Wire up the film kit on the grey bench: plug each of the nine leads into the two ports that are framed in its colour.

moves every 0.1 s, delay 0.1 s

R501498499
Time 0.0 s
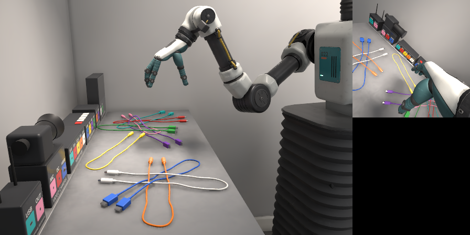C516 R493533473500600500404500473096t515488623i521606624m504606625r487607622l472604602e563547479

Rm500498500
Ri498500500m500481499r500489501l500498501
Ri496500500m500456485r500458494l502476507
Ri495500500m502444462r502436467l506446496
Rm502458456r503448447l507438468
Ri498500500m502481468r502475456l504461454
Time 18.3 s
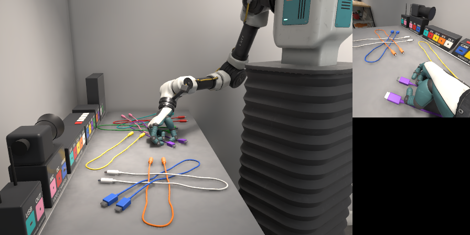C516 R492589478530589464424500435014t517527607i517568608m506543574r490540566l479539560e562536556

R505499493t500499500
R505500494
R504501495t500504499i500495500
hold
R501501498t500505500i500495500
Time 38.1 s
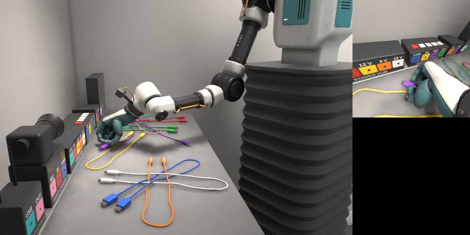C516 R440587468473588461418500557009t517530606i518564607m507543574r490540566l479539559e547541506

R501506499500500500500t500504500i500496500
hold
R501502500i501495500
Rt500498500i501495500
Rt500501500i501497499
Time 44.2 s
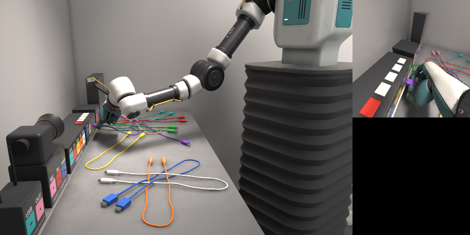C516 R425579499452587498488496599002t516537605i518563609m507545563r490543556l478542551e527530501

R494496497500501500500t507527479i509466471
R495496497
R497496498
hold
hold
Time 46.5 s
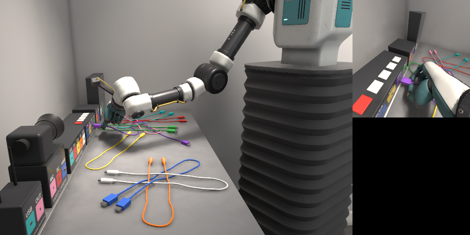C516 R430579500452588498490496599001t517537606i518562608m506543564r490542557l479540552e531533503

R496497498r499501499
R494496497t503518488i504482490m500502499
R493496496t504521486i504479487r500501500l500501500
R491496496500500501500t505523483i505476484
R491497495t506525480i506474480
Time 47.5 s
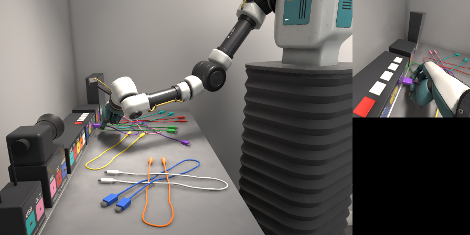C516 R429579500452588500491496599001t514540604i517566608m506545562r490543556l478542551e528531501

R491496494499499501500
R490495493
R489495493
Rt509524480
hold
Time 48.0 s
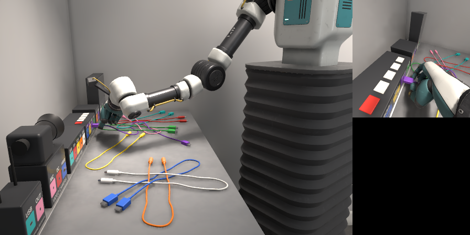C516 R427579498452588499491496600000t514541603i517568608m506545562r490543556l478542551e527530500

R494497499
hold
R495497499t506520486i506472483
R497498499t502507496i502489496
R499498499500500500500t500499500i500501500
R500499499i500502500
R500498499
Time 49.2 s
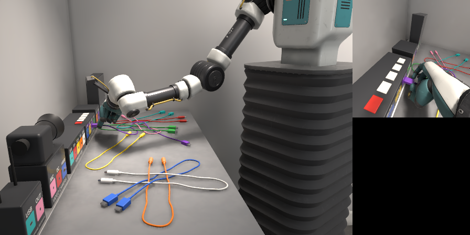C516 R428576497452588498490496599004t514539603i517570608m506545563r490543556l478542551e529532501

R514476482501485491500t502492503i500496500m500499506r500498506l501498505
R515480473502478488500t502492503r500499504l500499503
R514485467503474486500t502495502m500500506r500497504l501498505
R511491472503478488500m500500505r500498504l500499504
R507494481502485492500t501498500m500499505
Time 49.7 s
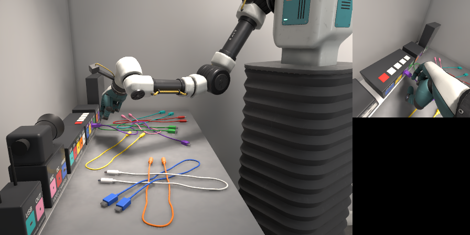C516 R435567485473595488456499590010t517530606i517566608m506544570r490540561l478540556e533534499

R504497490501492496500
Rr500500502l501500502
Rr500501501
R502498501500500500500r500501501
Rr500501501
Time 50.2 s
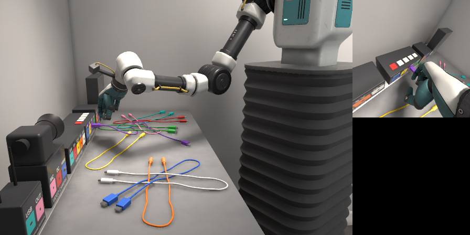C516 R437566481479597487447500585011t517529606i517566608m506543574r490540565l479539560e533533498

R501498500
B500501500
B502507500
B506519500
B510532501
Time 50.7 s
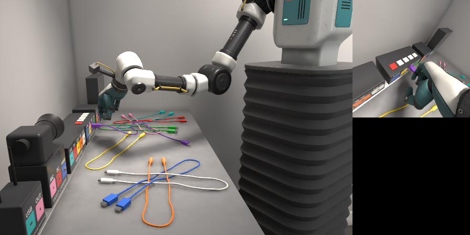C516 R437566480480597487447501585011t517529606i517566608m506543574r490540566l479539560e534533495

B513543501
B516552501
B517556501
B517557501
B516554501
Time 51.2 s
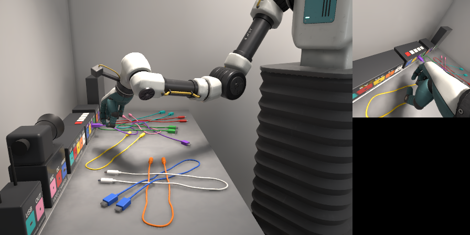C516 R447566452479597487446500584011t517529606i517566608m506543574r490540566l479539560e544533467

B515548501
B512540501
B508528500
B505515500
hold
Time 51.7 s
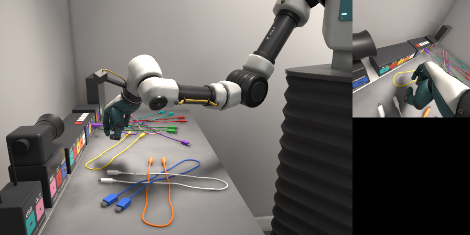C516 R455566429479597487446500584011t517528606i517566608m506543574r490540566l479539560e551534448

hold
hold
hold
hold
hold
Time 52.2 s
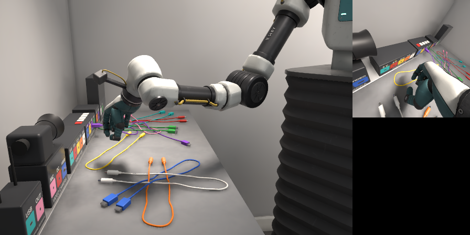C516 R454566431480597487446500584011t517528606i517566608m506543574r490540566l479539560e551533448

hold
hold
hold
R501504500
R501511500
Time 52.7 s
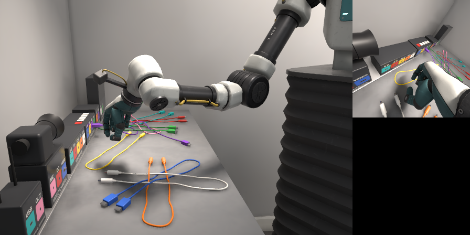C516 R454566430480597487446500584011t517529606i517566608m506543574r490540566l479539560e551533448

R501520501
R501525502500501500500
R501522502
R501514501
R501506501
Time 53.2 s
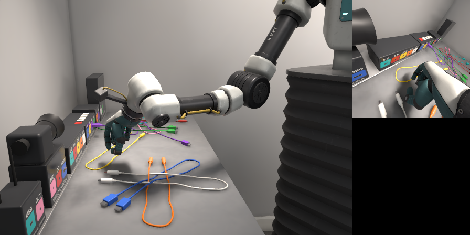C516 R454578431480597487447500585011t517529606i517566608m506543574r490540566l479539560e552534449

hold
hold
hold
R496501498
R489505496
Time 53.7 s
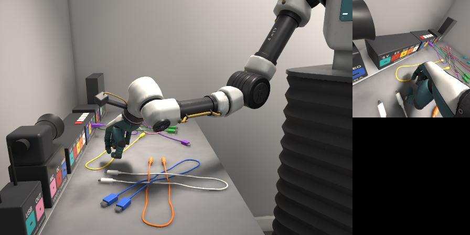C516 R454580431480597487447500585011t517529606i517566608m506543574r490540566l479539560e551534448

R482510494
R480514494
R485515496
R493514498
R498510499
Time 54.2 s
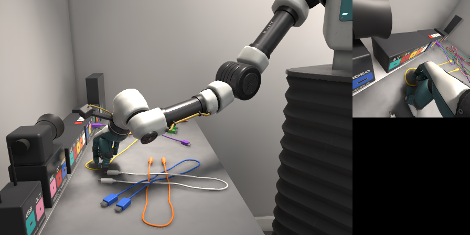C516 R445588429480597487447500585011t517529606i517566608m506543574r490540566l479539560e542526443

R501504499t500505500i501495500
R502501500
Ri501495500
Ri500495500
Ri500495500
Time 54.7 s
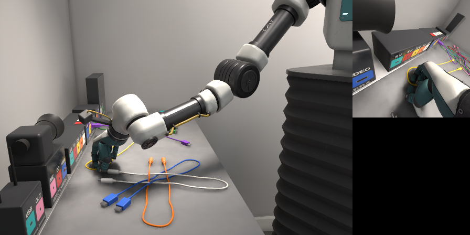C516 R445589429480597487447500585004t518533606i518560608m506543574r490540566l479539560e542525442

Rt500501500i500495500
Rt500502500i501495500
Rt500503500i501495500
Rt500503500i501495500
Rt500503500i500495499
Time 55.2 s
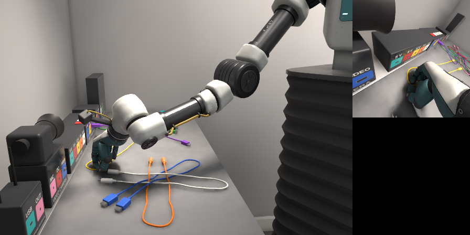C516 R445589429480597487447500585000t518536606i519553608m506543574r490540566l479539560e542525442

Rt500503500i500496499
Rt500503500i501496499
Rt500504500
Rt500501500i500499499
Rt501512493i502488492m500500499r500500499l500500498
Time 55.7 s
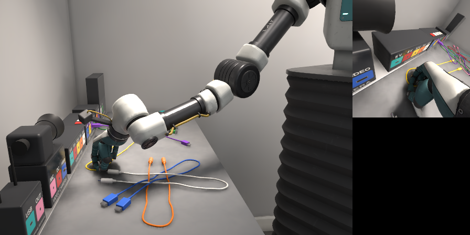C516 R445589429480597487447500585000t518537607i520551608m506543574r490540566l479539560e542525442

Rt503524483i505478481m500500497r500500497
Rt506531473i508472471l500500497
R501497500m500500497r500500497
R501495500t506531473m500500497r500500497l501500497
R501490500m500500497r500500497
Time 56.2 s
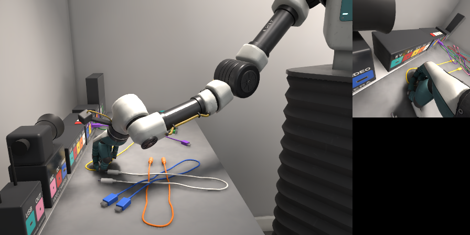C516 R445589429480597487447500585000t518540606i519551608m507543570r490540562l479539556e542525442

R502485500t505528476i507473474m500500497r500500497l501501498
R502481500t504525480i506475478m500500497r500500497l500500498
R501479500t503521484i505478482m500500497l500500498
R501481500t502518487i504481485m500500497r500501497l500500498
R501485500t502517489i504483487m500500497l500501498
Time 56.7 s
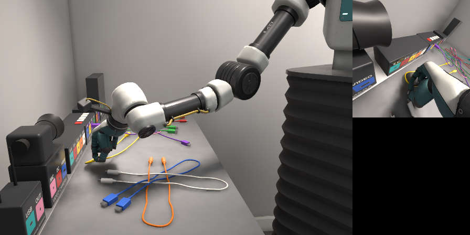C516 R445580429480597487447500585000t518539607i519551609m507543565r491540558l479540553e543527444

R502491500l500501498
Rm500501498r499501499
Rl500501499
R501498499m500502499r499501499
R501497499m500501500r500502499
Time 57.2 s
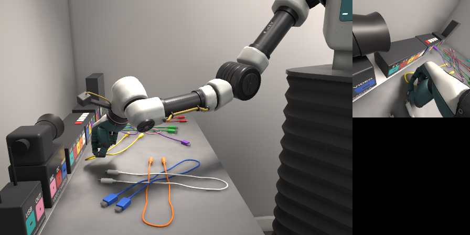C516 R445579429480597487447500585000t518539607i519551609m507545562r490542556l478541551e543527444

R502491498500499501500
R503483496
R504471493500498500500
R505461490500497500500
R506455489500496500500
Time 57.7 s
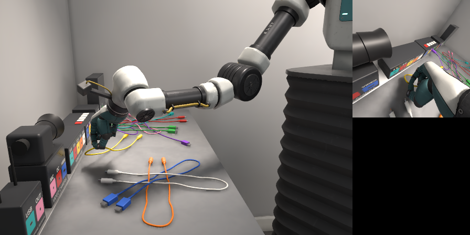C516 R446568426480597486444500583000t518539607i519551609m507545562r490543556l478541551e544528443

R506452488500496500500
R506451488500496500500t503520485i505480483
R506453488500496500500t504523482i506478480
R506453487500495500500
R507453487501495500500t503519486i505481484m500500499l500501499
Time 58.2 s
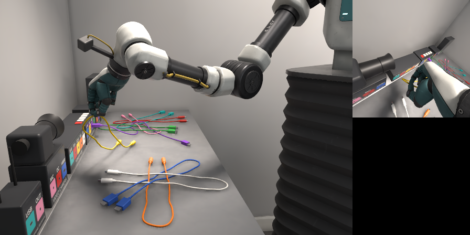C516 R449543419481597484438500578000t518539607i519551609m507545562r490543556l478541551e543524439

R508455486501495500500t502517488i504483486l500501500
R508456485500494500500
R508458485500493500500m500500501
R507459485500494500500
R508459484500494500500
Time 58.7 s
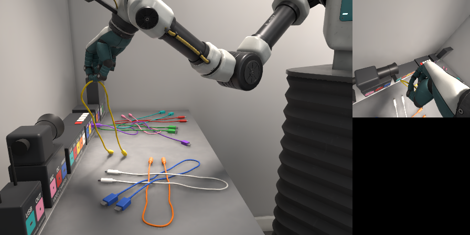C516 R452520411482597483430500571000t518539607i519551609m507545562r490543556l478542551e540517430

R508461485500494500500
R507464486500494500500
R506468488500495500500
R506471490500495500500
R506472490500495500500
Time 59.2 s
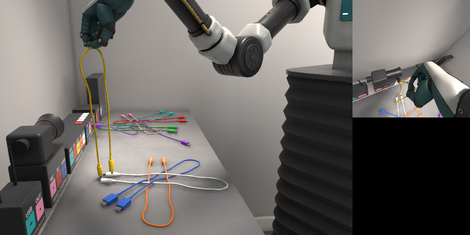C516 R455503405484597482423500563000t518539607i519551609m507545563r490543556l478542551e538508423

R506472490500496500500
R506473490500496500500
R505474490500496500500
R505476491500496500500
R504481493500497500500
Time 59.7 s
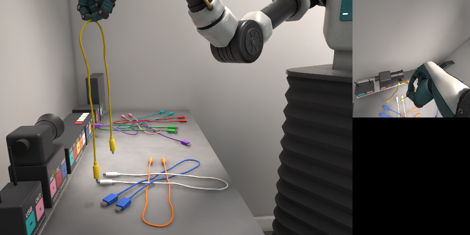C516 R457489399486597480418500557000t518539607i519551609m507545563r490543556l478542551e536499418

R504487496
R503493498
hold
R501498500
hold
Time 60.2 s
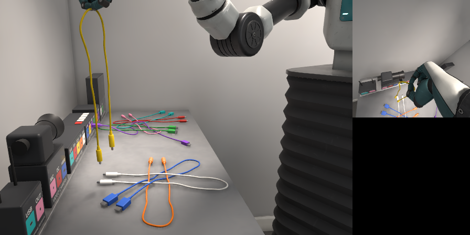C516 R458487398486597480417500556000t518539607i519551609m507545563r490543556l478542551e535497417

hold
hold
hold
hold
hold
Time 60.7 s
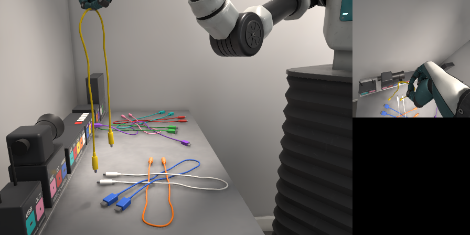C516 R458487398486597480417500556000t518539607i519551609m507545563r490543556l478542551e535497417

hold
hold
hold
hold
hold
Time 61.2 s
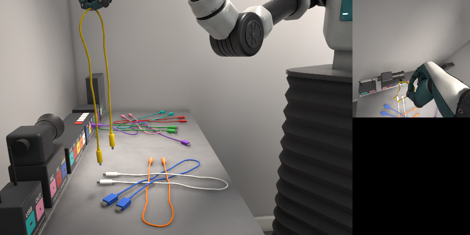C516 R458487398486597480417500556000t518539607i519551609m507545563r490543556l478542551e535497417

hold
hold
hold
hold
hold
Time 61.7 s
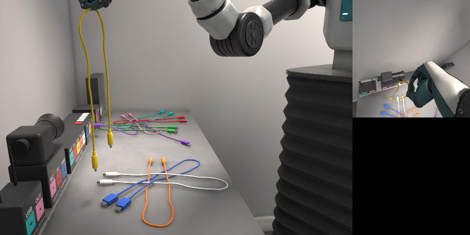C516 R458487398486597480417500556000t518539607i519551609m507545563r490543556l478542551e535497417

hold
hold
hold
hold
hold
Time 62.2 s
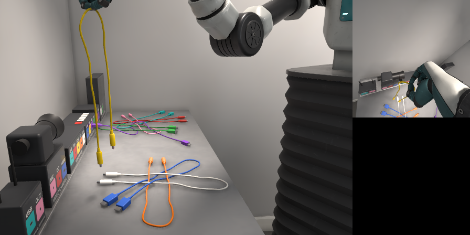C516 R458487398486597480417500556000t518539607i519551609m507545563r490543556l478542551e535497417

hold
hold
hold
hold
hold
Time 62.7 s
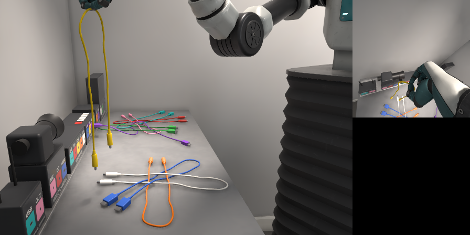C516 R458487398486597480417500556000t518539607i519551609m507545563r490543556l478542551e535497417

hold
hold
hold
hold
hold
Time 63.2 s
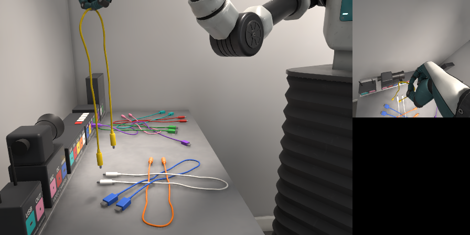C516 R458487398486597480417500556000t518539607i519551609m507545563r490543556l478542551e535497417

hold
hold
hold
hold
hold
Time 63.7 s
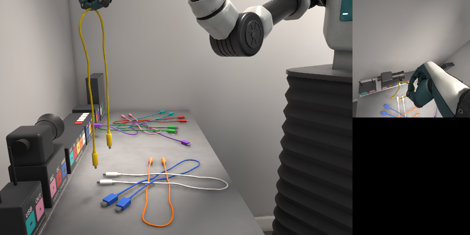C516 R458487398486597480417500556000t518539607i519551609m507545563r490543556l478542551e535497417

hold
B496502500
B486508500
R504497500500499501500 B476514501
R509494500 B472515501
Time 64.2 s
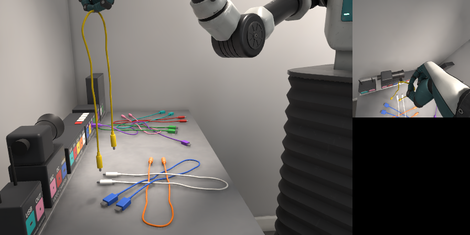C516 R463487399487597480417500556000t518539607i519551609m507545563r490543556l478542551e542498417

B478511501
hold
hold
hold
hold
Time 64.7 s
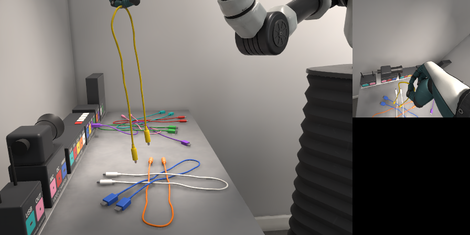C516 R469487399487597480417500555000t518539607i519551609m507545563r490543556l478542551e548497419

hold
hold
hold
hold
hold
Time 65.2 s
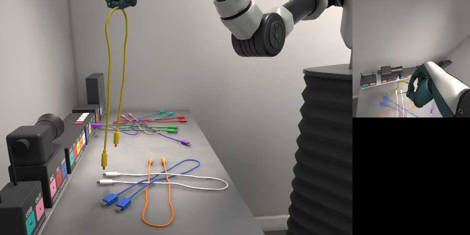C516 R471486399486597480417499555000t518539607i519551609m507545563r490543556l478542551e548498418

hold
hold
hold
hold
hold
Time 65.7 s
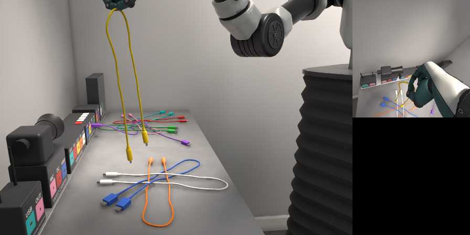C516 R470486399486597480417499555000t518539607i519551609m507545563r490543556l478542551e548498418

R500499505
R497499512501500500500
R493499523501500499500
R491500530502500499500
R490500536502500499500
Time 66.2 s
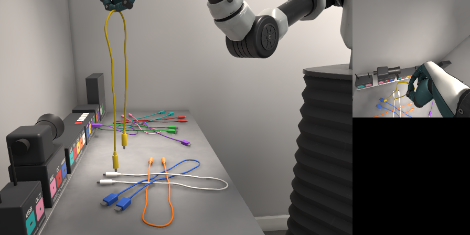C516 R467487408487597482417499555000t518539607i519551609m507545563r490543556l478542551e544499424

R489500537502500498500
R489499538502500498500
R489499538502500499500
R489500538502501499500
R489500538502501499500
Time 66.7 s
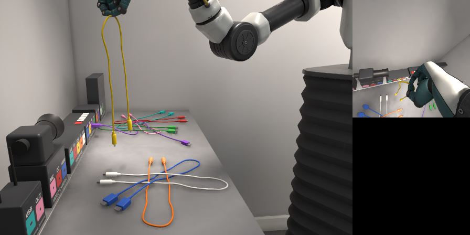C516 R460488429490598485417500556000t518539607i519551609m507545563r490543556l478542551e536500439

R489500537502500499500
R489500537502500499500
R489503534502500499500
R491507530502500499500
R493513526
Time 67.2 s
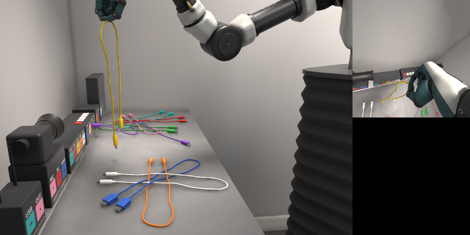C516 R454491448493599488417500556000t518539607i519551609m507545563r490543556l478542551e531501455

R495517521501500500500
R499521514
R503524508
R507527503499500501500
R511528502
